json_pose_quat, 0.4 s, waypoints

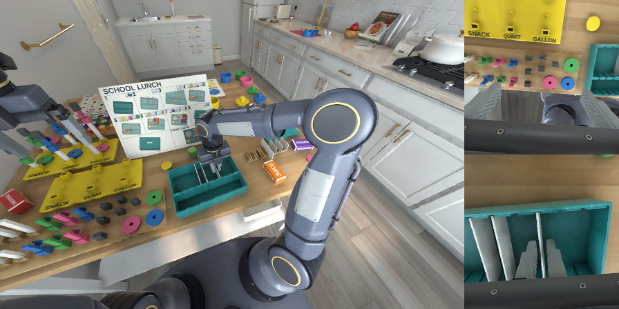R 415 -80 39, 0 0 -100, 9 -100 0, 13. L 401 274 297, 0 0 -100, 0 -100 0, 110. Base. Head -19 49. Camera 46 -24 543, 62 -21 -75, -32 -95 0
{"right": {"position": [0.415, -0.080, 0.039], "rotation": [0.001, -0.999, -0.047, 0.000], "gripper": 0.013}, "left": {"position": [0.401, 0.274, 0.297], "rotation": [0.000, 1.000, 0.000, -0.001], "gripper": 0.110}, "base": [0.000, 0.000, 0.000], "head": [-0.323, 0.850]}

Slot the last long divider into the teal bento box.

{"right": {"position": [0.415, -0.083, 0.067], "rotation": [-0.001, -0.999, -0.046, -0.006], "gripper": 0.020}, "base": [0.001, 0.000, 0.000]}
